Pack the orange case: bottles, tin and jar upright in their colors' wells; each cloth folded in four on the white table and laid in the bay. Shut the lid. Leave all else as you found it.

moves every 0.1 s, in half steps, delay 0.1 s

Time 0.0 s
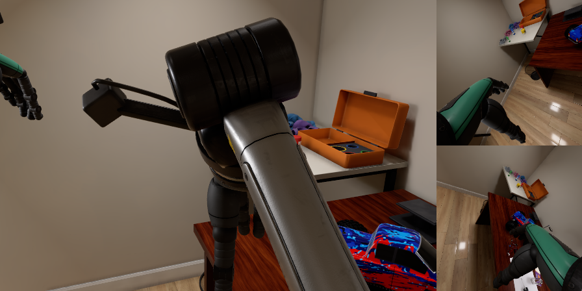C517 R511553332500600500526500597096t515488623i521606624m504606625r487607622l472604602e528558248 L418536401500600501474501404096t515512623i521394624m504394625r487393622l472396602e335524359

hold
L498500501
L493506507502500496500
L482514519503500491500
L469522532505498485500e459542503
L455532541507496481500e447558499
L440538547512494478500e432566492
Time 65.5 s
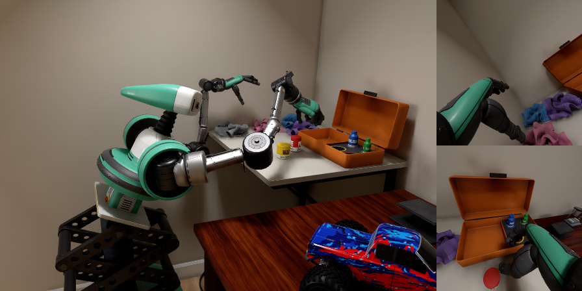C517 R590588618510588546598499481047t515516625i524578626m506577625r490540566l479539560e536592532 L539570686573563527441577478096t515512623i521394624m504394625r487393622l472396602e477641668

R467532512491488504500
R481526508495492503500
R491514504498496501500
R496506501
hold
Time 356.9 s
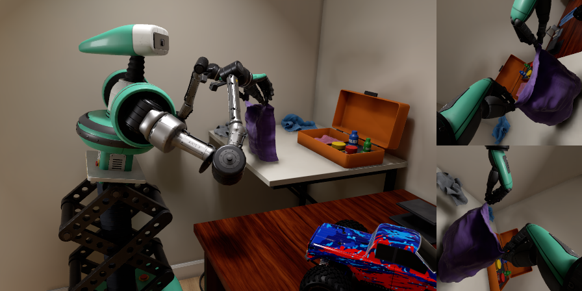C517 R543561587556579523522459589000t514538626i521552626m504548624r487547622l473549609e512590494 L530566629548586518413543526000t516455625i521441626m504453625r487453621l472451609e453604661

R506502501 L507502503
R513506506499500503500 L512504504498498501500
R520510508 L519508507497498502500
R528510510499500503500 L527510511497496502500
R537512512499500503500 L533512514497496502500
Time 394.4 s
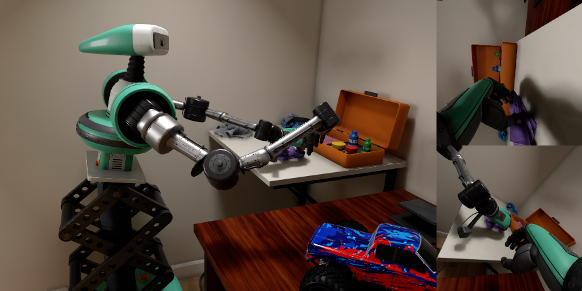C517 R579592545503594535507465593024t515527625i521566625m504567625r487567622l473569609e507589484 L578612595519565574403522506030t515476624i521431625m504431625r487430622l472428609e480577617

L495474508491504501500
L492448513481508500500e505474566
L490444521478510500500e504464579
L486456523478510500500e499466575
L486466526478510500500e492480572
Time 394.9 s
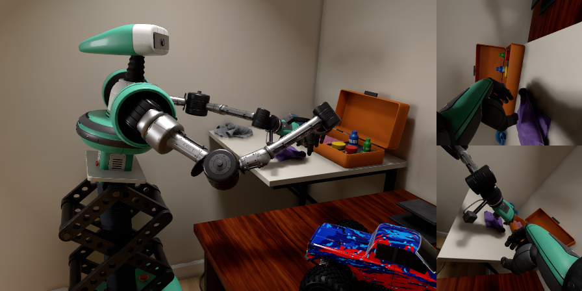C517 R579592545503594535507465593024t515527625i521566625m504567625r487567622l473569609e507590484 L576604598523574564403522509030t515476624i521431625m504431625r487430622l472428609e481571632

L486468530478510500500e487490571
L483476535478510503500
L481478541478510503500
L480480546479510501500
L480484546479510501500
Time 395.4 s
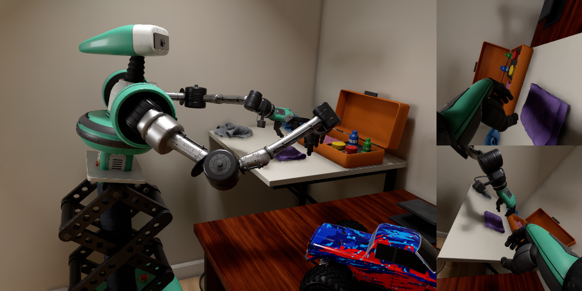C517 R579592545503594535507465593024t515527625i521566625m504567625r487567622l473569609e507590484 L572598605527584547404523513030t515476624i521431625m504431625r487430622l472428609e477570647

L481488541481508500500
L485494536486506500500
L490498525491504501500
L494498516496502501500
L495500508497500499500
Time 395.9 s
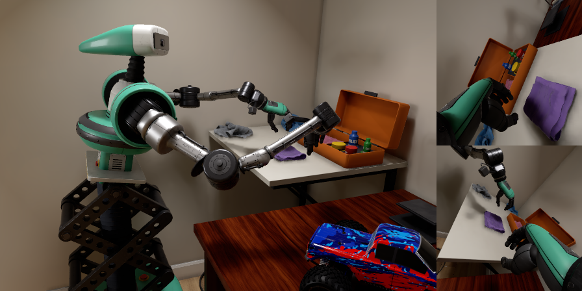C517 R579592545503594535507465593024t515527625i521566625m504567625r487567622l473569609e507590484 L568596615529590532405525516030t515476624i521431625m504431625r487430622l472428609e469573661

hold
hold
hold
Le501508497
Le500536486
L500500500501502502500e501560476
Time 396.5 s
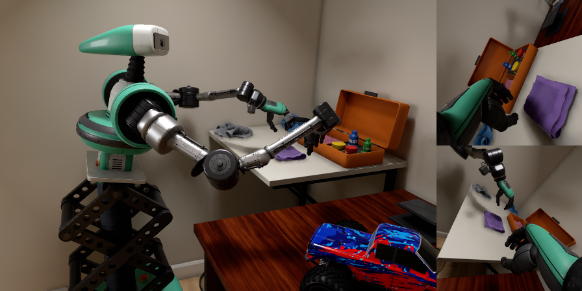C517 R579592545503594535507465593024t515527625i521566625m504567625r487567622l473569609e507590484 L568596616529590531405526516030t515476624i521431625m504431625r487430622l472428609e469574662

L500502500e500566467
L500504500e499566462
Le498560456
L497502499e497560452
L497500499500500500500e496552450
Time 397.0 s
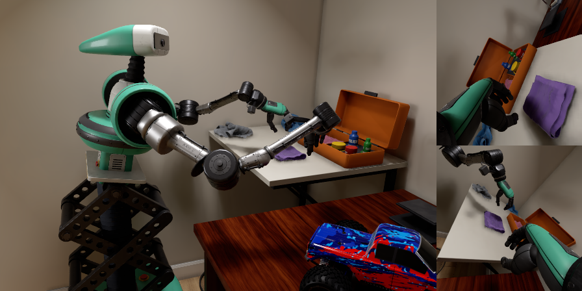C517 R579592545503594535507465593024t515527625i521566625m504567625r487567622l473569609e507590484 L568595616529590531405525517030t515476624i521431625m504431625r487430622l472428609e468593650

L498504501e497532466
L500500500
hold
hold
R498498511t500496500i500504500m500503500r500504500l500504500 L501494509499498498500i500499500r500501500l500501500
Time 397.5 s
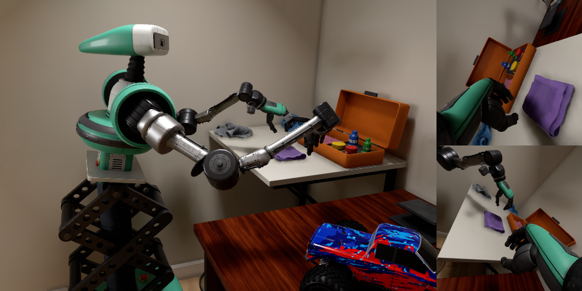C517 R579592545503594535507465593024t515527625i521566625m504567625r487567622l473569609e507590484 L568596616529590531405525516030t515476624i521431625m504431625r487430622l472428609e468597646

R495498522499498498500t500494500i500506500m500506500r500506500l500506500 L504492521498496497500t500495500i500502500m500501500e496492519
R491500534496494498500 L506488534494494494500t500499500i500501500e494484535
R490500547494492499500 L507484548493494493500t500497500e491482542
R487502564493490497500 L509480561492492491500t500501500e486488538
R484502575492488495500 L514476572488490489500
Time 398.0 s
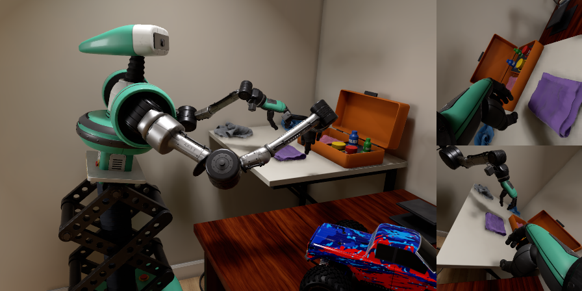C517 R578592552503594533503467594035t515522625i521572625m504572625r487572622l473574609e509590487 L569593622531590529405529512027t515474624i521432625m504432625r487431622l472429609e467595652

R483504580492488495500 L517478577487490487500
R483508580492488495500 L518482579487490487500
R483508580491488497500e517492541 L517486577490488488500
R483508580488488496500 L518488574490488488500
R485510579485486495500 L517490570491488489500
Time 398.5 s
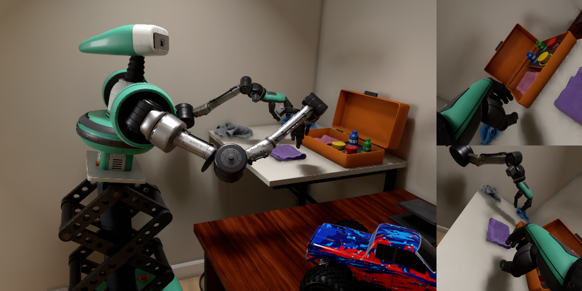C517 R573594574503597524491476597036t515522625i521572625m504573625r487573622l473575609e515588501 L574588644539589522409541498028t515475624i521432625m504432625r487431622l472429609e462594659

R485512579484486494500 L518492564492488488500
R486514581482486495500 L520492563493488490500
R486518581482486495500 L519494562493488490500
R485520579482486495500 L519492562492488488500
R485522579482486495500 L519496562493488490500
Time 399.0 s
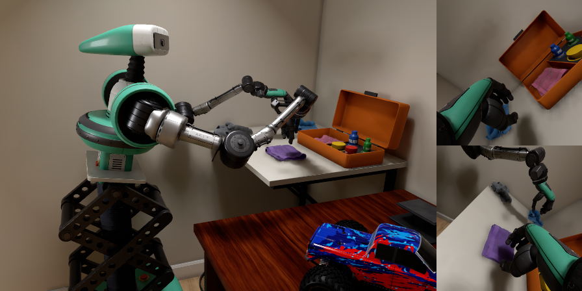C517 R569597593505599510478491597036t515522625i521572625m504573625r487573622l473575609e518584515 L580586660545587520413548486028t515475624i521432625m504432625r487431622l472429609e462593661

R485524579482486495500 L522496562493488490500
R487526575482486495500 L522496560493488490500
R489522564484488494500 L520498552493490490500
R491518552488492496500 L515498541497492492500
R494512535493494497500 L509500525498494494500
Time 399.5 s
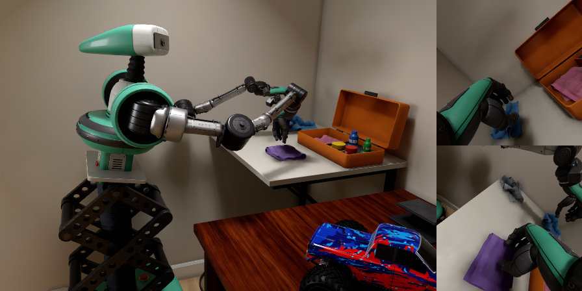C517 R566605614509599493465510593036t515522625i521572625m504573625r487573622l473575609e518575539 L586585677551584519420554473028t515475624i521432625m504432625r487431622l472429609e463590661

R497506521496496498500 L507498514498496497500
R498502508
hold
L499498498
hold
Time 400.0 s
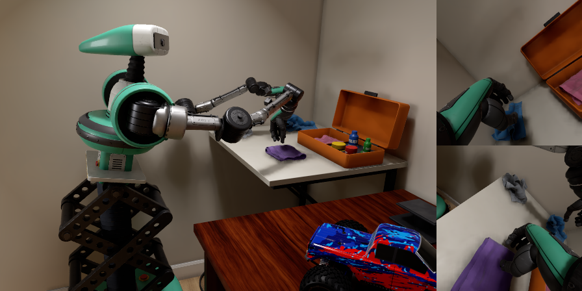C517 R565606618511599491463513592036t515522625i521572625m504573625r487573622l473575609e517573543 L587585680552583519422555471028t515475624i521432625m504432625r487431622l472429609e464589661

R498500501
R498504504
R497510507
R499520510
R498528511499498498500
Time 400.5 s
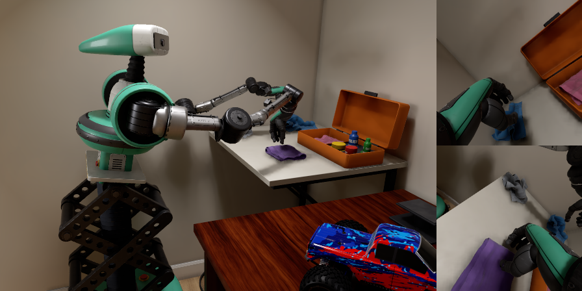C517 R565608619510599491463512592036t515522625i521572625m504573625r487573622l473575609e516574543 L587585680552583519422556471028t515475624i521432625m504432625r487431622l472429609e464589661

R500534507
R502534503500500500500
R500526500
R500514500
R500504500
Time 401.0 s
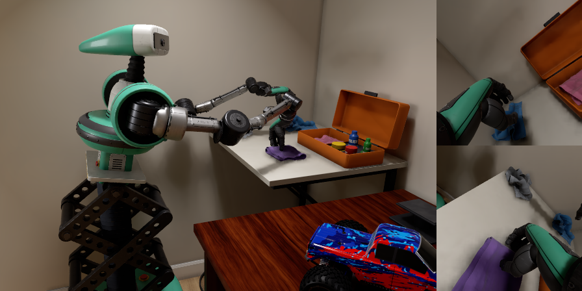C517 R565616621511599491463513592036t515522625i521572625m504573625r487573622l473575609e515577545 L587585680552583519422555471028t515475624i521432625m504432625r487431622l472429609e464589661

R500500500
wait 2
Rm500499500
R499502498
R499504498
R500506500
R500506500
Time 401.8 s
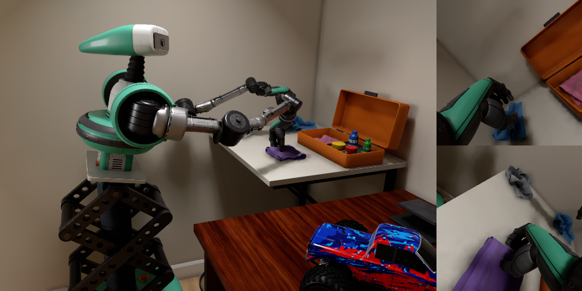C517 R565617621511599491463513592035t515521625i521572625m504572625r487573622l473575609e515577545 L587585680552583519422556471028t515475624i521432625m504432625r487431622l472429609e464589661

hold
R501506497
Rt501501499
hold
hold
hold
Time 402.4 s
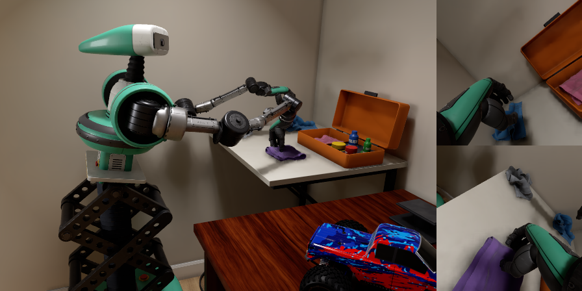C517 R565617621511599491463512592035t515522624i521571625m504572625r487573622l473575609e515577545 L587585680552583519422556471028t515475624i521432625m504432625r487431622l472429609e464589661

Rt500502500i500498500m500498500r500497500l500497500
Rt500503500i500496500m500496500r500495500l500494500
Rm500496500r500495500
Rt500503500i500496500m500496500r500495500l500495500
R502506499i500496500m500496500r500495500l500495500
Rt500503500i500496500m500496500r500495500l500495500
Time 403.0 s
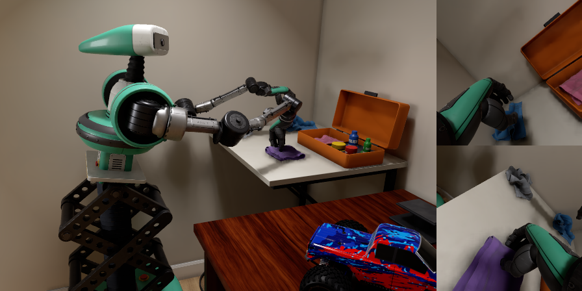C517 R565617621511599491463512592028t515524624i521568625m504567625r487566622l472568609e515577545 L587585680552583519422556471028t515475624i521432625m504432625r487431622l472429609e464589661

Rt500503500i500496500m500496500r500495500l500495500
R501506497t500504500i500496500m500496500r500495500l500496500
Ri500496500m500496500r500495500l500496500
Rt500504500i500496500m500496500r500494500l500496500
Rt500505500i500496500m500496500r500494500l500496500
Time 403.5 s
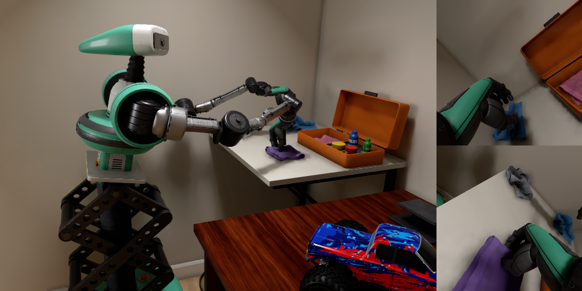C517 R565617621511599491463513592019t515527624i521562625m504560625r487557622l472560609e515577545 L587585680552583519422556471028t515475624i521432625m504432625r487431622l472429609e464589661

R502506499t500505500i500495500m500495500r500494500l500496500
Rt500506500i500495500m500495500r500494500l500496500
Rt500507500i500495500m500495500r500494500l500496500
Rt500502500i500494500m500495500r500495500l500495500
Rt500502499i500494500m500494500l500495500 L501500502
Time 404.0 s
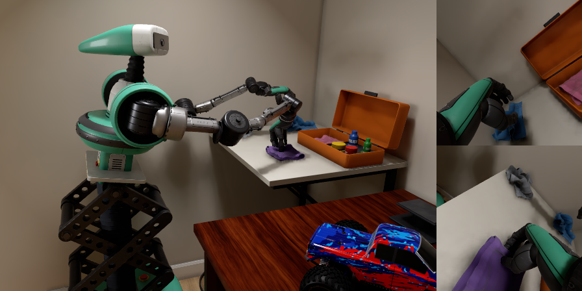C517 R565617621511599491463513592012t515529625i521557626m504555626r487549622l472554609e515577545 L587585680552583519422556471028t515475624i521432625m504432625r487431622l472429609e464589661

R500508500i500493499m500494499l501495500
Ri500492498m500493499
Rt500506499i500497499m500498499
Rt500511498i500497499m500499499
Rt501516497i499495498m500498498
Rm500497498
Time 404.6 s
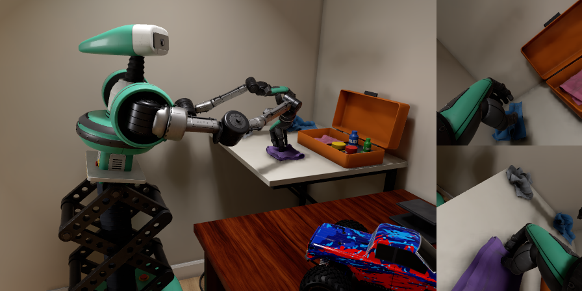C517 R565617621511599490463513592007t515529625i521551625m504550626r487547622l473549609e515577545 L587585680552583519422556471028t515475624i521432625m504432625r487431622l472429609e464589661

Ri499494498
R500506500t501514496m500496498
Ri500493497
hold
hold
Ri499493498
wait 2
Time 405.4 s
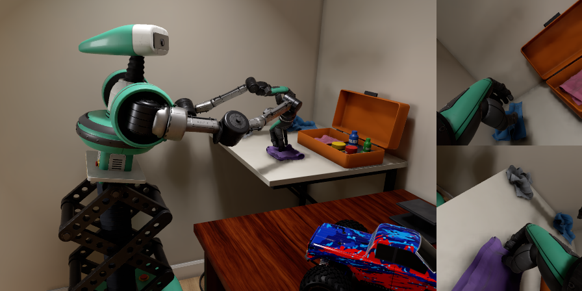C517 R565617621511599490463513592004t515532625i521551626m503550625r487547622l473549609e515577545 L587585680552583519422556471028t515475624i521432625m504432625r487431622l472429609e464589661

Rm501495498
hold
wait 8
R500498500
R502490499503502501500
R501478497506504501500
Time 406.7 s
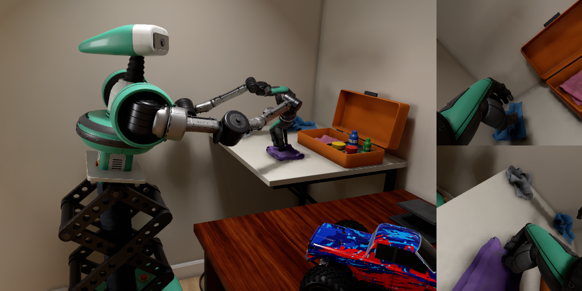C517 R565616621511599491463512592003t514532625i521550625m504550626r487547622l473549609e515577545 L587585680552583519422555471028t515475624i521432625m504432625r487431622l472429609e464589661

R501466494507504500500
R502454492509508499500
R503446486512514497500
R507444478516516495500
R510444475516516495500
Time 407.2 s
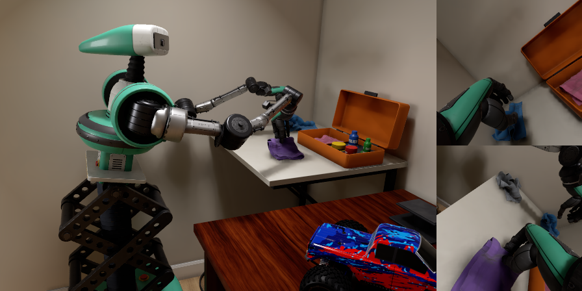C517 R566604618513599500472504596003t514532625i521550625m504550626r487547622l473549609e518579536 L587585680552583519422556471028t515475624i521432625m504432625r487431622l472429609e464589661

R508450476516518495500
R507458481514518493500
R504466488513520494500
R502470496511520495500
R502476499510520493500
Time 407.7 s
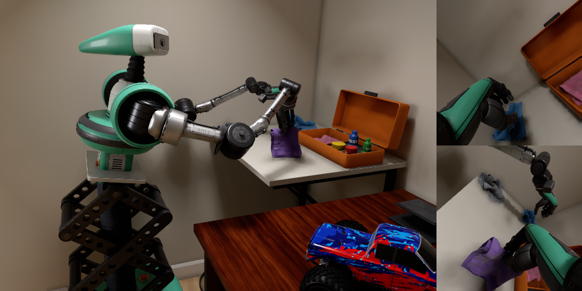C517 R568593614519598510490492599003t514532625i521550625m504550626r487547622l473549609e518583526 L587585680552583519422556471028t515475624i521432625m504432625r487431622l472429609e464589661

R503478498510522493500
R502478496508522495500
R502480496508522495500
R502482499510522493500
R503484501510522493500
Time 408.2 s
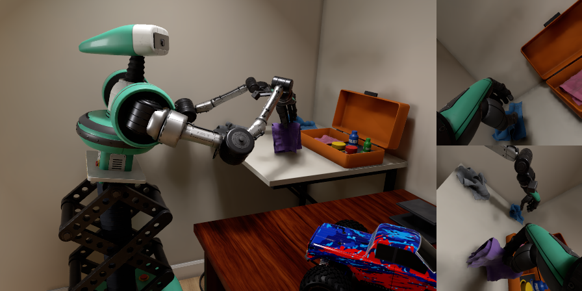C517 R569587614526595514509483598003t513532625i521549625m504550626r487547622l473549609e518586521 L587585680552583519422556471028t515475624i521432625m504432625r487431622l472429609e464589661

R503484501509520492500
R503486501507520493500
R503486501508522495500
R503488501510522493500
R503488501510522493500
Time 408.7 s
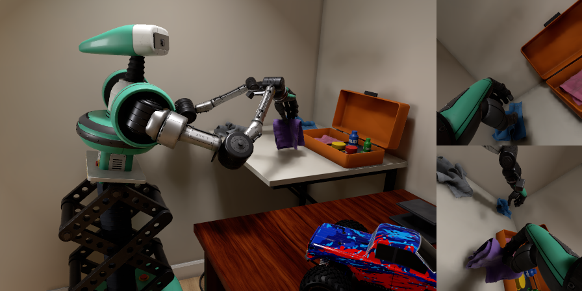C517 R570583614535592516527474593003t513532624i521549625m504550626r487547622l473549609e517588519 L587585680552583519422556471028t515475624i521432625m504432625r487431622l472429609e464589661

R503490501511520495500e499504491
R504488502511520495500
R504488502512520497500
R502490503513522498500
R503490505513522498500
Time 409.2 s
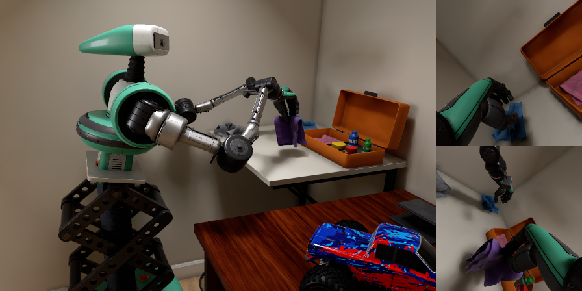C517 R572580614541589519544463582002t513532624i521549625m504550626r487547622l473549609e516590518 L587585680552583519422555471028t515475624i521432625m504432625r487431622l472429609e464589661

R504490507512520500500
R504490507512520500500
R504492507512520497500
R504492507512520497500
R505492508513520498500
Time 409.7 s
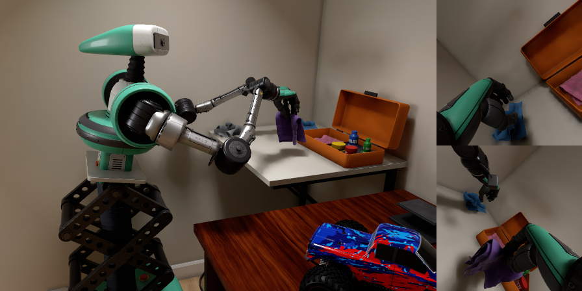C517 R573578616545587521556454569002t512532624i521549625m504550626r487547622l473549609e515592520 L587585680552583519422555471028t515475624i521432625m504432625r487431622l472429609e464589661

R505492508513522498500
R507494510513522498500
R507494510512520497500
R505494511512520497500
R505494511511520498500t504513497
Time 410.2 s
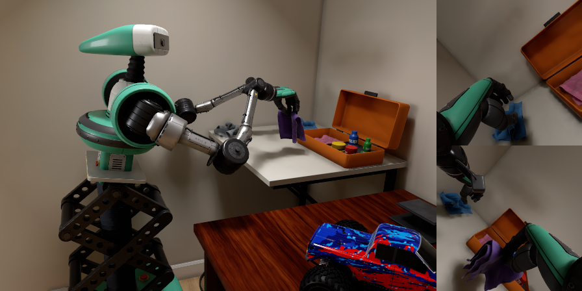C517 R575576619550584522567446551002t512532624i521549625m504550626r487547622l473549609e514595525 L587585680552583519422555471028t515475624i521432625m504432625r487431622l472429609e464589661

R504496509511518498500
R504496507509514499500
R503500505506508498500i500494498
R502500503504506499500t504513497
hold
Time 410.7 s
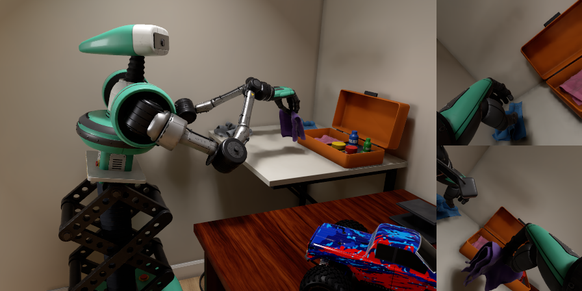C517 R577576621553581523572442538002t512533625i521549625m504551626r487547622l473549609e513596530 L587585680552583519422555471028t515475624i521432625m504432625r487431622l472429609e464589661

Rt504514497m501494498
Rt504514496i499493497
Rm500493497
Rm500492497
hold
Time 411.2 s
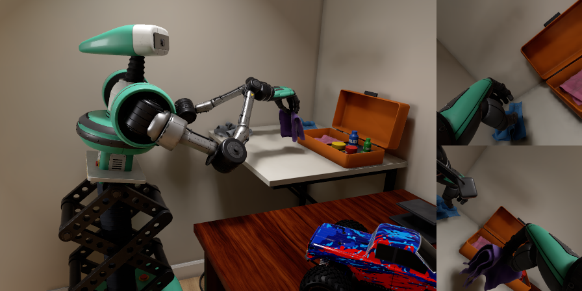C517 R577576621553582523573442536002t512533625i522550625m504551627r487547622l473549609e512596531 L587585680552583519422555471028t515475624i521432625m504432625r487431622l472429609e464589661

hold
hold
hold
hold
hold
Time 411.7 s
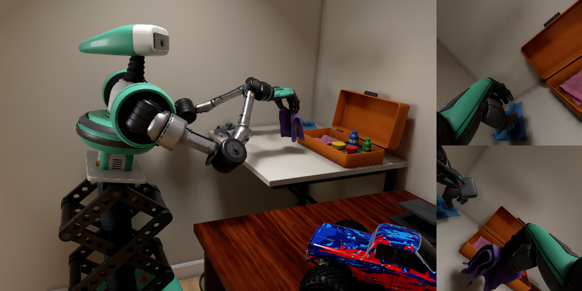C517 R577576621553582523573442536002t512533625i522549625m503550627r487547622l473549609e512596531 L587585680552583519422555471028t515475624i521432625m504432625r487431622l472429609e464589661

hold
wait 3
R505500504 L501500502503502501500
R512504507 L502502503503506501500
R519508511501502497500 L504504507504510502500
R528510513502502496500e507486500 L508506512507512503500
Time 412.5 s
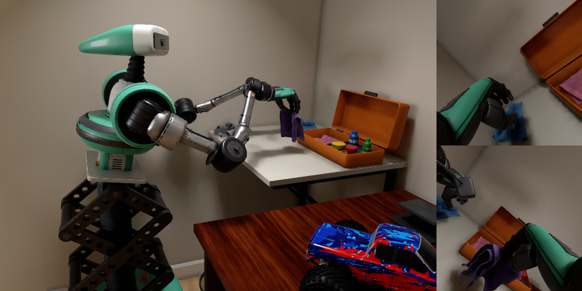C517 R578577622553582522573442536002t512533625i522549625m503550627r487547622l473549609e512595532 L588585681552583519421556474028t515475624i521432625m504432625r487431622l472429609e464588661

R537514516504502495500e512476500 L509510518510516505500
R545516518504504495500e508480509 L511512521512518507500
R546520523504504495500 L511512524510518505500
R547522524504502495500 L510514522508516505500
R549520523503500493500 L505508516504512502500
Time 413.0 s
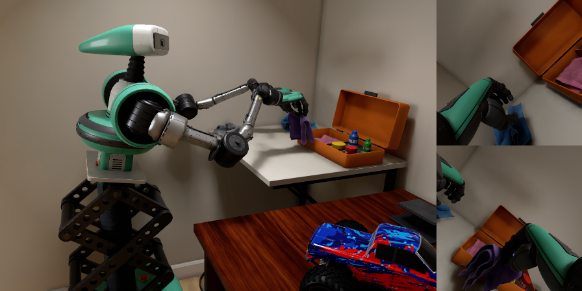C517 R588581627557579523572439533002t512533625i522549625m503550627r487547622l473549609e514592534 L590588685551584520416553489028t515475624i521432625m504432625r487431622l472429609e465583663

R548520521503500493500 L503502505503506501500
R548522521505500492500 L501502502
R549524520503500491500 L501502502503502501500
R548526521503500491500
R546526520503500491500 L499500503500502500500
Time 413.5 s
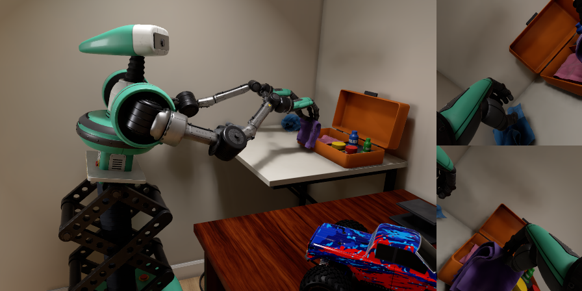C517 R602587633561575525568434531002t512533625i522549625m503550627r487547622l473549609e513588542 L591590688551584519415552496028t515475624i521432625m504432625r487431622l472429609e466581662

R539522515503500493500 L499500503
R529518512503500493500
R520512508
R512508504e499482513
Re502488503 L500500500
